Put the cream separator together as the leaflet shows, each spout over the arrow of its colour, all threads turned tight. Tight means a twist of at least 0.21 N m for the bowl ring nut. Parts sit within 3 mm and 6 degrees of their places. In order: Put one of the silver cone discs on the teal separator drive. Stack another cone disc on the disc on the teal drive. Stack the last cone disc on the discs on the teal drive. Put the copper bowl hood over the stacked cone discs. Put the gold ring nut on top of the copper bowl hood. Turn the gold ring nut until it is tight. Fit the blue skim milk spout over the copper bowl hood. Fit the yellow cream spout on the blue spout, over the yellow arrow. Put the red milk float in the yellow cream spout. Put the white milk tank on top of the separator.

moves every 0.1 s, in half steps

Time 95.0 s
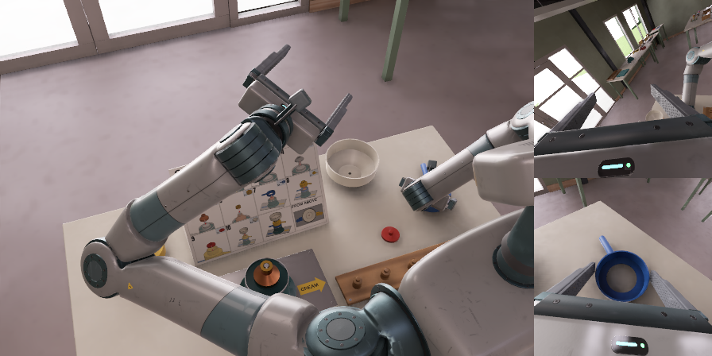C551 R627830502539571559583500445128e657719462 L524656433542521588578541453128e438702363

R501500497500500500460
R501498497500500500460
R502498499500500500490
R502498499500500500490
R502498499500500500490
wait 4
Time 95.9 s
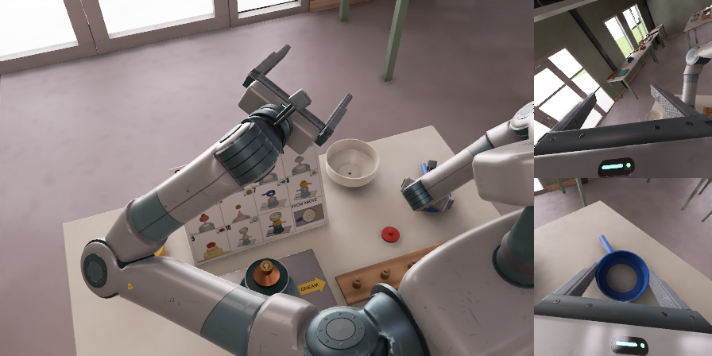C551 R627830502539571559583500445113e657719462 L524656433542521588578541453128e438702363

R494466494500492500500
R484434489500482500500e534466506
R460406475500470500500e544456507
R437398460500462500500e532458507
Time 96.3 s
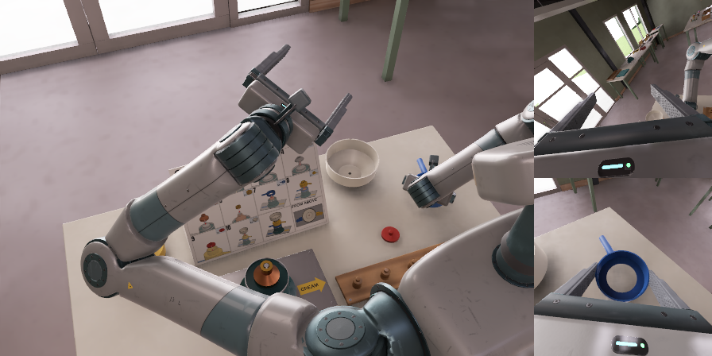C551 R623820500532571563589500454113e662714463 L524656434542521588578541453128e438702363

R416404448502456499500e509462511
R403414441502454499500e488466514
R394426435502454499500e470476516
R388434432500454500500e459478517
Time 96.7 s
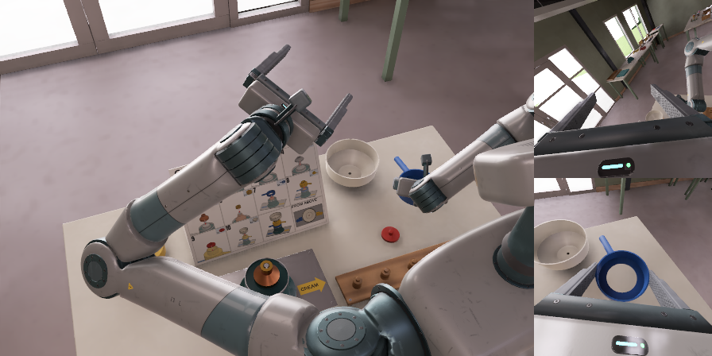C551 R607806490515571569598500480113e662708465 L524656433542521589578541453128e438702363

R386440428500454500500e449484516
R386446426500454500500e440484517
R384450425501454502500e446498511
R382454423501452502500e452510505
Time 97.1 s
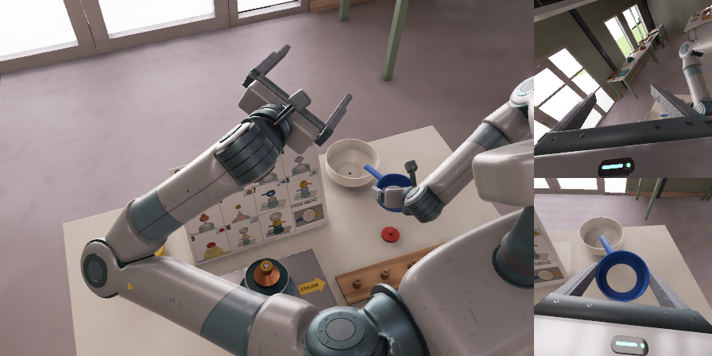C551 R587797478495571571600500506113e653706468 L524656433542521588578541453128e438702363

R380456422501452502500
R380458422500452500500
R379462421500452500500
R379466421500452500500
